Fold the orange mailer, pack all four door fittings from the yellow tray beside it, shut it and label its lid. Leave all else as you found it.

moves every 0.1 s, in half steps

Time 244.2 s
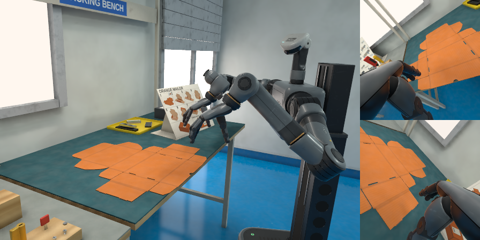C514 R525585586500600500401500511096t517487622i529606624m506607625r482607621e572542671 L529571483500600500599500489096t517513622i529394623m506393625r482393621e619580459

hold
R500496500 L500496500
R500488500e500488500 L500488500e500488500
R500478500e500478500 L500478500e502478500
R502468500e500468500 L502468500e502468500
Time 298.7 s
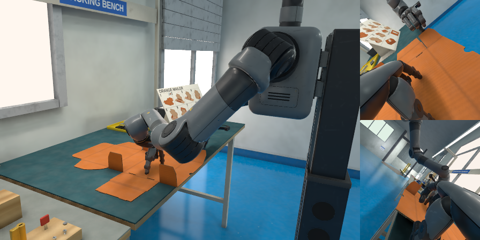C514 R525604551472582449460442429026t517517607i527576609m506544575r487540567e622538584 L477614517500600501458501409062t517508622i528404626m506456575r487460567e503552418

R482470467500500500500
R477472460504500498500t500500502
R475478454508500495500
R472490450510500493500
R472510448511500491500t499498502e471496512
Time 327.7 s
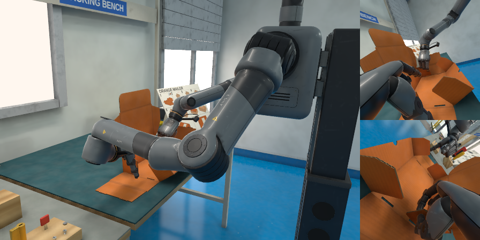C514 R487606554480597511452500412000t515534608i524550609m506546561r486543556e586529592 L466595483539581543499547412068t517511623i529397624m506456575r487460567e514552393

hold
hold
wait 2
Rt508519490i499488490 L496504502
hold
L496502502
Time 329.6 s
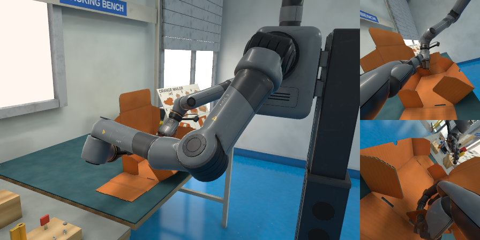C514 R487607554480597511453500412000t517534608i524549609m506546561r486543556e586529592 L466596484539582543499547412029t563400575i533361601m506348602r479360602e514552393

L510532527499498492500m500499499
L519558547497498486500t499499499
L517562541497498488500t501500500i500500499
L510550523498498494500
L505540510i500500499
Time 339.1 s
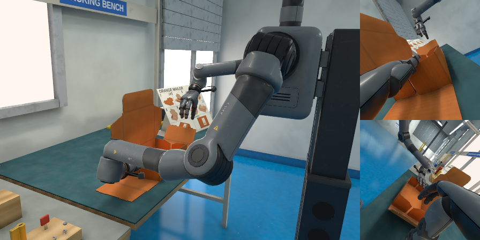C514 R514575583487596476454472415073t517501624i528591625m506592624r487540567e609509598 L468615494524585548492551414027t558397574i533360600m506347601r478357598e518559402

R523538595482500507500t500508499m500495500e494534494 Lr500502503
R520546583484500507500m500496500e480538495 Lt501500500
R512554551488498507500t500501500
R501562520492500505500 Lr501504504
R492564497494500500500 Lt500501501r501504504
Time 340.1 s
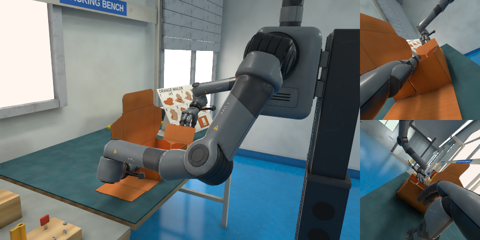C514 R513594586480590461458456421065t517506623i527588625m506587624r487540567e603526594 L468615494524585548492551414028t558397574i533360600m506347601r478356597e518559402

R470478452494500502500 Lt501500500r501505505
R472480452492502505500
R472482452490500505500 Lt500500499
R472484450486500507500 Lt497499500r501505505
R470490450484500507500
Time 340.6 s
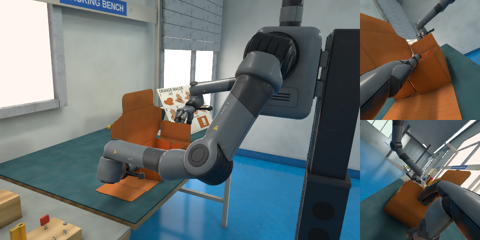C514 R506588572475585453460447425065t517506623i527588625m506587624r487540567e603528594 L468616494524585548492551414028t559397574i533360600m506347601r478358599e518559402

R472498450484500507500e489520491 Lt495498500
R470504448485500509500e485524489 Lt499500500
R470510448485500509500
R472518450488500507500 Lr501503504
R473526454494500502500 Lt500501500
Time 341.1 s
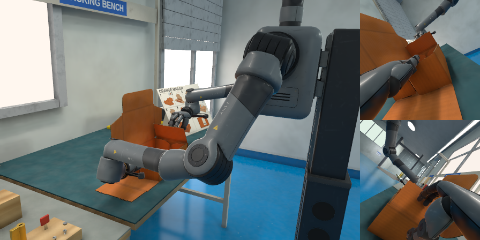C514 R499590558469576443464435433065t517506623i527587625m506587624r487540567e599535590 L468615494524585548492551414027t556396574i533360600m506347601r478358598e518559403

R475530458502500498500 Lt499500500r501503504
R477530462510500495500 Lt501500500i500500499r501503504
R484528471519500491500e487486509 Lt504501500r501503504
R489524483527500484500 Lt502501500i500500499r500502503
R493514492523502488500m500502501 Li501496495
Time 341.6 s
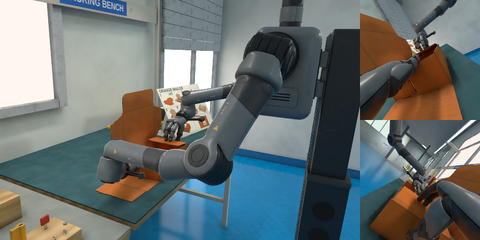C514 R495597550476586455460449424065t517506623i527587625m506587624r487540567e594535590 L468615494524584548492551414026t557397574i533362603m506347601r478354596e518559402

Lt501500500
R498504500502500498500
Lt503501500
Rm500499500 Lt501500501
Rt500502500i500499500
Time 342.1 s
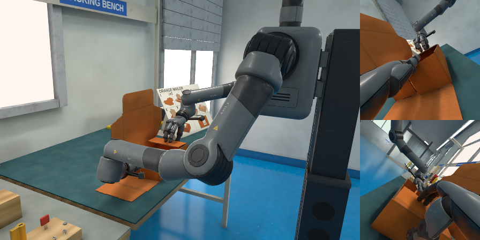C514 R495597550477587457459451423065t517506623i527587625m506589625r487540567e594534591 L468615494524584548492551414027t559397574i533361601m506347601r478354595e518559402

R496504500508500495500t500506500i500495500m500495500 Lt501500501r501505506
R496508498519500489500
R496508498525500486500t500505500i500495500m500495500 Lt502501500r501505506
R498508498525500486500t500504500i500495500m500495500 Lt498499500r501505506
R498508498525500486500t500504500i500495500m500495500 Lt498499500
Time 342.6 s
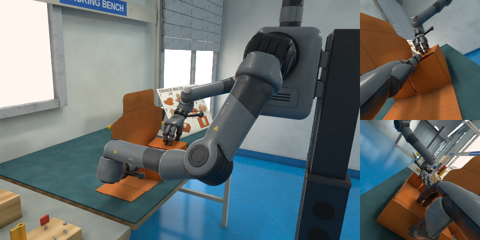C514 R495598550484595472455468417054t517513623i527582625m506585625r487540567e592528593 L468615494524584548492551414028t560398574i533361601m506347601r478355596e518559402

R498508498523500486500t500504500i500501500m500501500 Lr501505506
R496506500517500491500t500504500m500502500 Lt498500500
Lr501506507
R496504500t499503500
Rt499503500 Lt499500500r501506506
Rt500503500 Lt501500500
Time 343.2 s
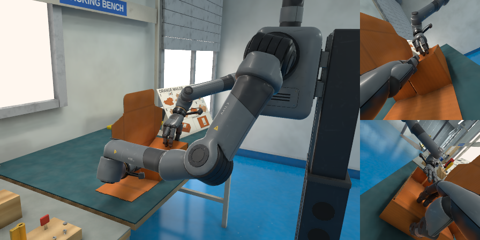C514 R495599550491598484454481413048t517519623i527582625m506585625r487540567e589524595 L468615494523584548492551414027t556396574i533360601m506347601r478357598e518559402

Rt500503500 Lr501504504
R498508502506500496500t500503500
R498512502511500491500 Lt500500501
R498512502515500491500t500503500e480484503 Li500497496
R498512502517500491500 Lt502501501
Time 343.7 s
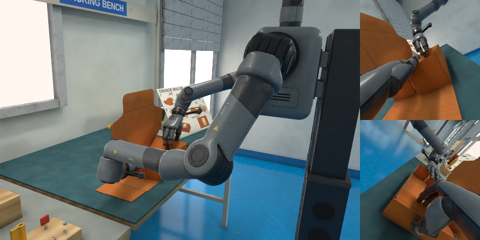C514 R496600550495599491453489412045t517523624i527583625m506586625r487540567e587522595 L468615494524584548492551414027t558397574i533360601m506347601r478357598e518559402

R498512504517500491500t500502500
R496512504515498491500t500502500 Lt502501500r501502503
R498512504512500493500t500502500
R498508504506500496500t500502500 Lt500500499r501502503
R500508506t500502500
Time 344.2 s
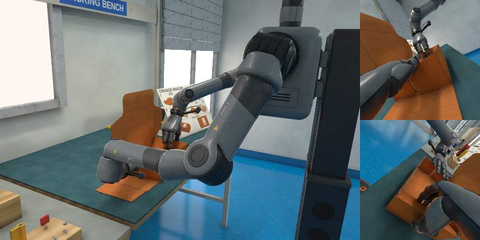C514 R496602551501600502453503412042t517526624i527583625m506586625r487540567e584521595 L468615494524584548492551414027t558397574i533360600m506347601r478355596e518559402

R499508508502500498500t500502500 Lr501503504
R499508508t500502500 Lr501505506
R498508506502500498500t500502500 Lt503501500
R500508506t500502500 Lr501506507
R498508506502500500500i500499500 Lt503501501
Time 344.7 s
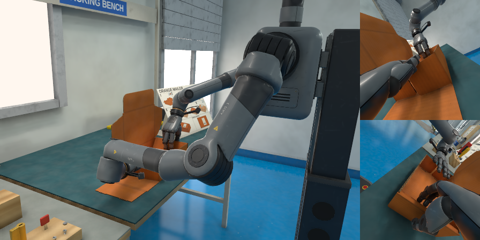C514 R497603552502600504453504412040t517529623i527584625m506586625r487540567e583521595 L468615494523584548492551414027t558397573i533360600m506347601r478355596e518559402

R498506506t500501500 Lr501505505
Rt500501500 Lt500500501
Ri500499500
Rt500503499i500496500m500496499r500500499
Rr500500498 Lt501500500r501504504
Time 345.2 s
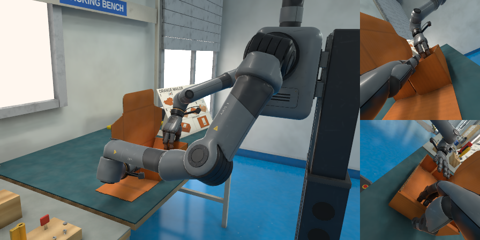C514 R497603553502600504453505412039t517530623i527584624m506586625r487541567e584521595 L468615494524584548492551414028t559397574i533360600m506347601r478357598e518559402

Rr500500498 Lt499500500r501503504
Rr500500498 Lt499500500r501503504
Ri500497500 Lt499500500r501503503
Lt497498500r501503503
hold
